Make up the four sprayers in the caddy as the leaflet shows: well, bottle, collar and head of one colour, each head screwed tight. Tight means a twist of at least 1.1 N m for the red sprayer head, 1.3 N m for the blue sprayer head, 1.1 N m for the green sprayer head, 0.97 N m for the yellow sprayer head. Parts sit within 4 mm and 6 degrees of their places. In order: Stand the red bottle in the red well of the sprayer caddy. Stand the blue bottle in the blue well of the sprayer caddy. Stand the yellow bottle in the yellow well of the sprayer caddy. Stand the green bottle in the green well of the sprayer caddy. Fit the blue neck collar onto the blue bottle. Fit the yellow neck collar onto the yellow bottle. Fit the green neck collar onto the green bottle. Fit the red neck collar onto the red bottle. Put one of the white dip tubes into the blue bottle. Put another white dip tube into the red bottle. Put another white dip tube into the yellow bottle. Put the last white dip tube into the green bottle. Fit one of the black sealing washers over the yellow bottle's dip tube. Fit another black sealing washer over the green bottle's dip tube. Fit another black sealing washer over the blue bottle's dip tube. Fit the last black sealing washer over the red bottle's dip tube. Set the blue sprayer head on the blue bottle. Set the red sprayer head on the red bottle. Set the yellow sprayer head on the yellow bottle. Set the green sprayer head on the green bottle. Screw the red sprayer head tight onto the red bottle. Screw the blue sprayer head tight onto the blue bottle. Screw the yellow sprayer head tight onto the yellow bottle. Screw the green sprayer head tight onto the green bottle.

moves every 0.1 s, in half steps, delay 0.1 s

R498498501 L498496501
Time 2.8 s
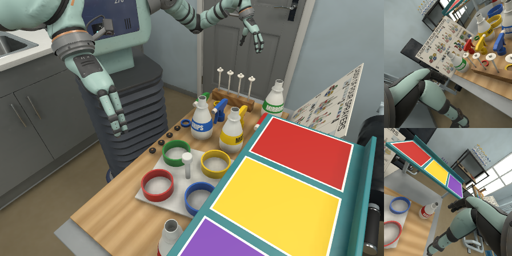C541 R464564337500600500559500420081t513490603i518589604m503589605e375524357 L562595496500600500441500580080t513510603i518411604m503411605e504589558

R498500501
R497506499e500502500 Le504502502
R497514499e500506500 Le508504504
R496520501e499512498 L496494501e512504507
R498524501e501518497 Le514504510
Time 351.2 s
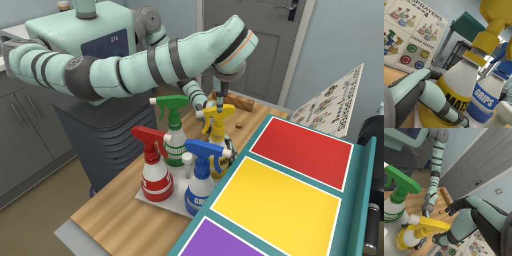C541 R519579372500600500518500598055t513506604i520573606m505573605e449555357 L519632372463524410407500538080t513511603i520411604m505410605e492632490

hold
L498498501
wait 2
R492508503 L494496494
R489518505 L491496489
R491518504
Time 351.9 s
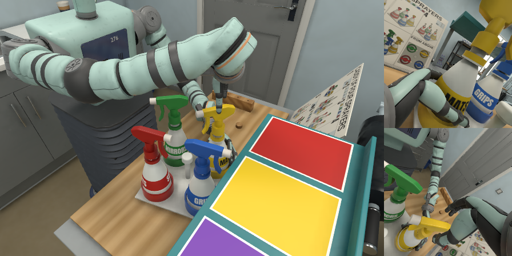C541 R519581372500600500518500598055t513506604i520573606m505573605e448556356 L518632371463524410407500538080t513511603i520411604m505410605e492632490

R494516502e506522501 Lt500492502i500503501m500503500
R497514502 Lt500486501i500508501m500508500
R498512504 Lt500484501i500505501m500512500
R497508502 Lt500499500i500499499m500512500
R496508501 Lm500512500
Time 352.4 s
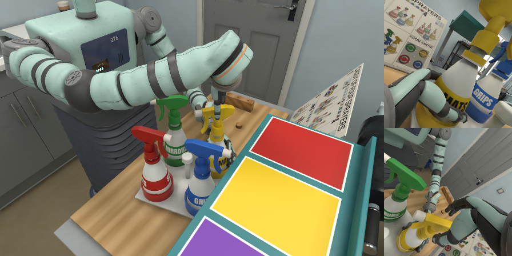C541 R518585373500600500518500598055t513506604i520573606m505573605e447561355 L518632371463524410407500538076t513504604i520413605m505418605e491632489

Lt500484501i500506502m500505500
R497502502 Lt501468500i499512503m500509500
R497500502 Lt502456496i499517503m500514498
R497500502500508500500t500503500i500499500m500497500 Lt501459496m500516498
R498498501500544500500t500509500i500493500m500492500 L498502501m500517498
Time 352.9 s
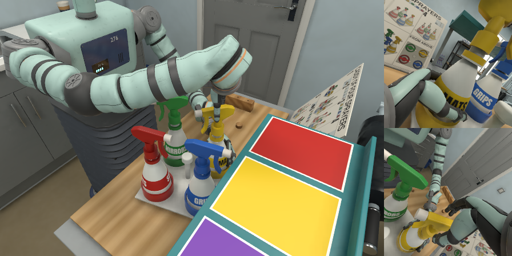C541 R518587373500600500519500598055t513506604i520573606m505573605e447562354 L518632371463524410407500538072t514502604i520415606m505419605e491632489

R498498501500584500500t500512500i500489500m500488500 L498506501t501462496m500518498
R497498502500602500500t500511500i500489500m500489500 L498510501t500462496
R499498503502604499500t500503500i500495500m500495500 L498514501
R502498503502604499500t503504499i500498499m500497499
R502500503502604499500t505517497i499493498m499491497
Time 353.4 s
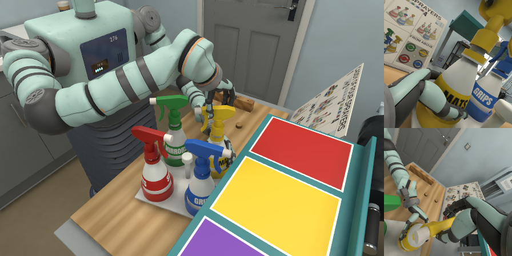C541 R518587373499600499585501552037t510514605i520562606m506564606e434564341 L518632371463524410408501538072t517501604i522415606m507418605e492632489

R502500503501604497500t506529492i499487497m499485495 Lt496463496i497517503
R502498503501606497500t507531490i499487496m499484494 L500512500
R506498501502606499500t506527491i499489497m499483494
R506498498500606500500t504517495i500496499m500487496 Lt498462496
R506496498498606501500t502509498i500500501m500491498
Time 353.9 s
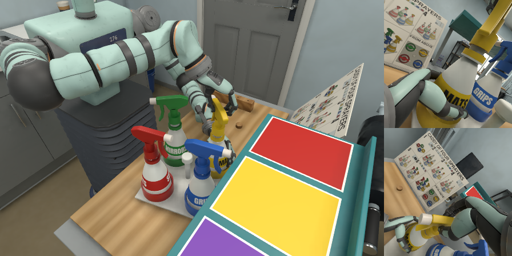C541 R519588373499600501590501457017t513525603i519550602m505558604e433550342 L518632371463524410408501538073t517501604i522414605m507418605e492632489

R505496497497606499500t501505499i500503501m500494499
R502496496497606499500t501503500i500504502m499495500
R502498496498606501500t501501500i501504502m499496500
R501498494498606501500t501500500i501504501m499496499
R498496497498592501500t501500500i500502500m500497499
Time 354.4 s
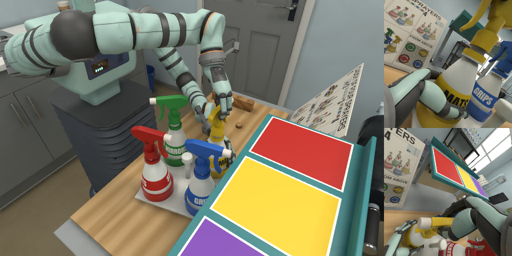C541 R520588373500600501512501401023t512521604i519554605m505559606e447536363 L518633371463524410408501538073t518501604i523414605m507418605e492632489

R497486499497514499500t501501500i500499500m500499500
R497472502497428499500t500501500i499498500m500501500
R496458501500392500500t500499500i500499500m500501500
R496452501500386500500t500498500i500502500m500502500e445530402
R498468501500384500500t500494500i500507500m500506500
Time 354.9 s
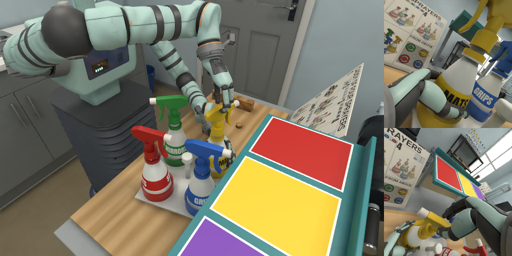C541 R520581373500600500543500410024t512521604i519554605m506560606e445534361 L518633371463524410407501538072t518501604i523414605m507418605e492632489

R498488501502384499500t500489500i500514500m500510499
R497496499502384499500t501485500i500518500m500514499
R496498498500384500500m500510499
R495498496500386500500i501508500m500505500
R496500498503386501500
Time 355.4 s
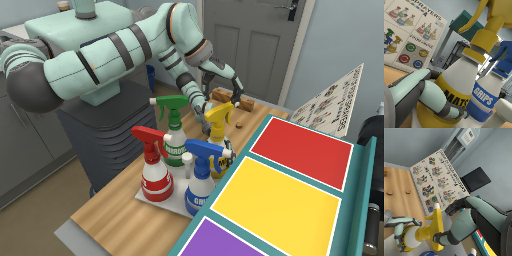C541 R519578373499600499600501499055t513506604i519573605m506574605e432551342 L518633371463524410407501538073t518502604i523414605m507418605e492632489

R499500498503384501500
R501500497503384501500
R499500498503384501500
R497502499502392499500
R498516501500432500500
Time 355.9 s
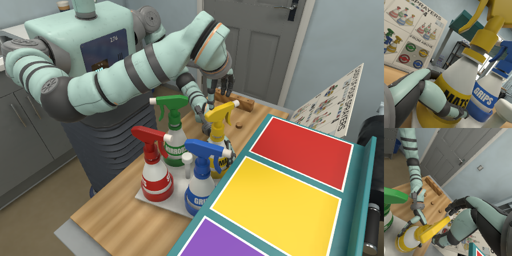C541 R518579373500600500547500588058t513504604i520574605m506574605e440561347 L518633371463524410407501538073t518502604i523414605m507418605e492632489

R501532502
R499538498
R496534498
R497520499
R500506500
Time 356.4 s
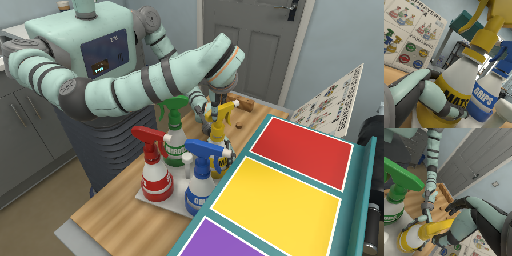C541 R518587373500600500529500596058t513504604i520574605m506574605e445564352 L518633371463524410407501538073t518502604i523414605m507418605e492632489

hold
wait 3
R500500500
R502500499
hold
hold
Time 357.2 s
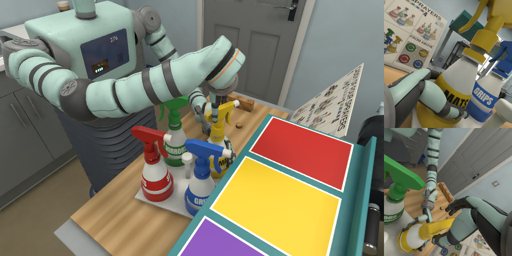C541 R518588373500600500529500596058t513504604i520574605m506574605e445564352 L518633371463524410407501538073t518502604i523414605m507418605e492632489

hold
R500498500500548500500t500507500i500493500m500494500
R500500500500598500500t500513500i500488500m500489500
R497500499500614500500t500509500i500487500m500488500
R501500502502616499500t502500500i500495500m499488500
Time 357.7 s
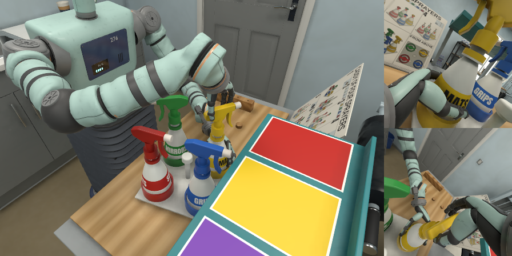C541 R518588373499600499569502572048t511508604i520566605m506570605e438566345 L518633371463524410408501538073t518502604i523414605m507418605e492633489

R503500505501616497500t502498500i500496500m499494499
R502500503501616497500m499494499e491456497
R503500501502616499500t503506500m499496499
R503498501502616499500t504520498i499493498m499490497
R503500501499618498500t505532494i498487497m499484495
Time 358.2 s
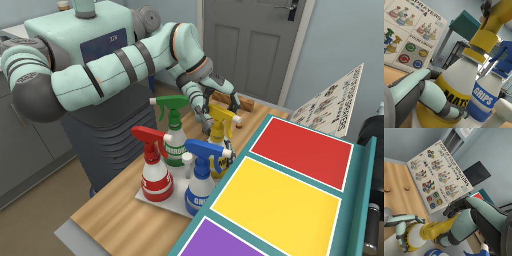C541 R519588373499600501596501471043t510508604i520560605m506566606e433556341 L518633371463524410408501538073t518502604i523414605m507418605e492632489

R504500499497618499500t505535491i498485496m499481494
R505498497497618499500t505530491i499487497m499481494
R502496496497618499500t503521493m499482495
R501496494498618501500t502513497i500496500m500488498
R499494496498600501500t501507498i500499500m500493498
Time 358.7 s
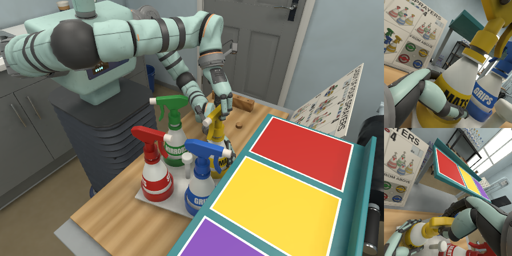C541 R520589373500600501516501401017t511524603i519548603m505558605e447539361 L518633371463524410408501538073t518502604i523414605m507418605e492632489

R499484498497518499500t501503499m500498499
R498472501497432499500t501500500i500501500m499500499
R496456501500394500500t501499500i500501499m499501499
R494450502502386499500t500497500i500501499m500503499
R497468502502384499500t500496500i499501499m500504500
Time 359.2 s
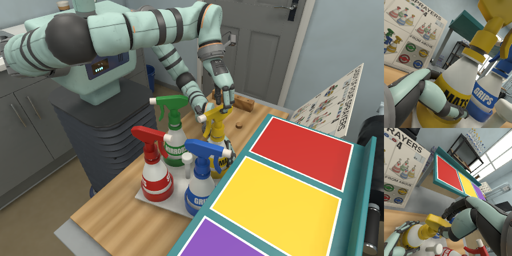C541 R520582373499600500543501410019t511523603i520550603m505558604e446537360 L518633371463524410408501538073t518501604i523414605m507418605e492632489

R497490499500384500500t500491501i500512502m500508501
R496498498500384500500t501486501i500520502m500513501
R496500498502384499500t501485501i501521502m500513501
R496500498502386499500
R496500498503386501500i500507500m500504500
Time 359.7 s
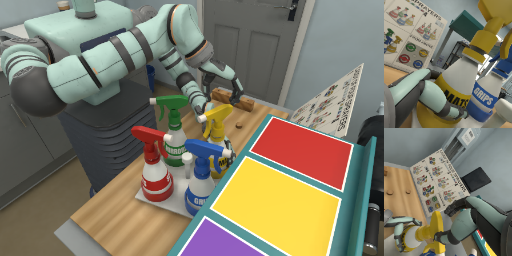C541 R519579373500600499600500499050t512508604i520570605m505572605e433553342 L518633371463524410407501538073t518502604i523414605m507418605e492632489

R499500498503384501500i500503500
R499502498503384501500
R499502498501384502500
R499502498501392502500
R498516501502434499500
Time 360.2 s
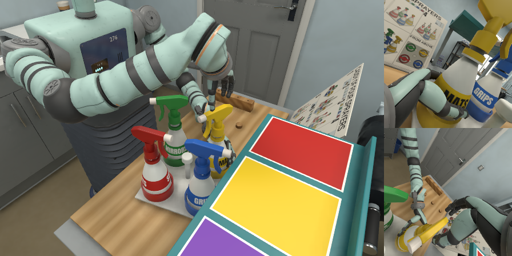C541 R518579372500600500546500589058t512504604i520574605m505575605e441562347 L518633371463524410407501538073t518502604i523414605m507418605e492632489

R499532503500478500500
R497538499
R497536499498508501500t501504500i500497500m500497500
R500522500500550500500t501509500i500491500m500492500
R501506502501594502500t500513500i500488500m500488500
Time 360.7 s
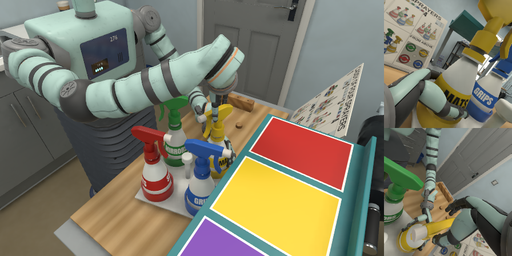C541 R518588373500600499536500593055t512506604i520573605m505573605e445565352 L518633371463524410407501538073t518502604i523414605m507418605e491632489

R498498501500612500500t501500500i500488500m500491500
R499500503502616499500t502514499i500496500m499494499
R502500503502616499500t504527495i499492499m499488497
R504498502502616499500t505538489i498488496m499483494
R504498502501616497500m499483495
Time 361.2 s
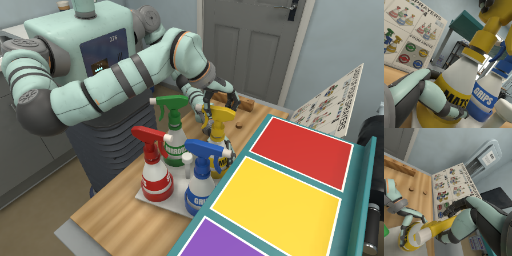C541 R519589373499600500599502514033t510517604i520559605m505565605e432563340 L518632371463524410408501538073t518501604i523414605m507418605e492632489

R506498501499618498500t505526491i499489497m499482495
R506496498500618500500t504516495i500495499m499485497
R505496497499618498500t503511497i500497500m500489498
R503498498497618499500t502507499i501502501m500493499
R502498496498618501500t501504499i501504501m500496499
